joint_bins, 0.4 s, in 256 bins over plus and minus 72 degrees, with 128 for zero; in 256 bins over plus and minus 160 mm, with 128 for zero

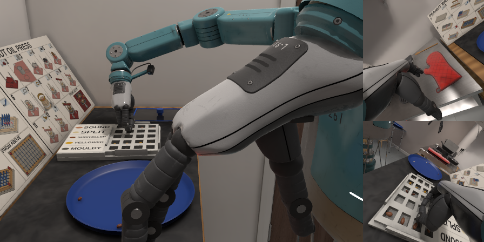R joints 96 63 -110 56 142 -78 -90, 478 -451 40, -15 7 -99, 31 95 2, 0, tips 18 37 106, 19 53 108, 6 44 68. L joints 78 56 -41 132 66 -106 60, 446 244 237, 0 0 -100, -100 0 0, 96, tips 15 12 123, 21 -106 124, 4 -106 125. Torso joints 280. Base. Camera 517 422 391, -20 -92 -35, -98 21 0

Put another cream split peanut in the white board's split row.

125 127 129 126 129 129 126 0 128 127 128 128 128 128 128 128 128 128 128 128 128 128 128 128 255 128 128 128 128 128 128 128 128 128 128 128 128 128
